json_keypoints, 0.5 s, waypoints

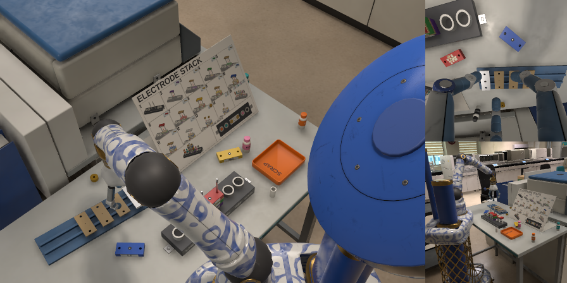R 354 -287 1006, -3 -1 -100, 100 -1 -3, 59, tips 0 -38 147, 33 19 147, -33 19 146. Base. Camera 173 466 2111, -5 -64 -77, -100 8 0
{"arm": {"points": [357.0, -286.2, 1126.3, 314.1, -286.6, 1007.4, 393.5, -287.1, 1005.3], "thumb": [0.0, -37.8, 146.7], "index": [32.8, 18.8, 146.8], "middle": [-32.5, 18.9, 146.3]}, "base": [0.0, 0.0, 0.000]}

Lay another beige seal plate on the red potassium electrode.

{"arm": {"points": [498.8, -274.4, 1045.2, 464.7, -295.7, 925.3, 532.3, -253.9, 925.0], "thumb": [0.0, -37.2, 146.7], "index": [32.5, 18.9, 146.7], "middle": [-32.7, 19.1, 146.3]}, "base": [0.2, 0.2, 0.000]}
